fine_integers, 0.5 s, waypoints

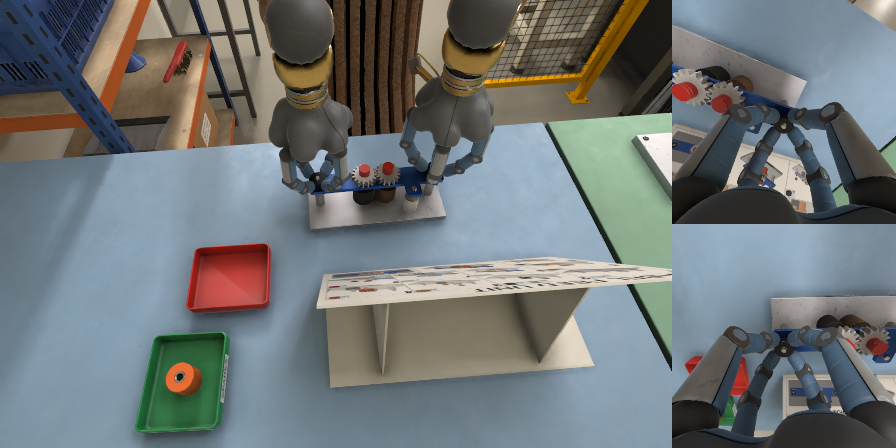R 563 -267 102, 0 0 -100, 80 59 0, 24, tips 0 -22 178, 22 -1 178, 0 21 178, -21 0 178. L 591 -48 101, 0 0 -100, -86 51 0, 23, tips 0 22 178, 22 -1 178, 0 -21 178, -21 0 179. Base. Camera 991 -313 630, -52 9 -85, 22 97 -3
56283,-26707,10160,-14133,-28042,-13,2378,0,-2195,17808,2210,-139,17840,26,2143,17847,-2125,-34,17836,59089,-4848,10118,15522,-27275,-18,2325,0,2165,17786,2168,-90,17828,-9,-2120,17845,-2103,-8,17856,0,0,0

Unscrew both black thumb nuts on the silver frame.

56289,-26639,10290,1138,-31365,-7,878,0,-870,17104,138,-33,16673,151,170,16754,-145,148,16752,59069,-4874,10248,26750,-16494,-38,866,0,947,17117,279,10,16733,-69,-184,16739,-18,96,16664,-3,14,0
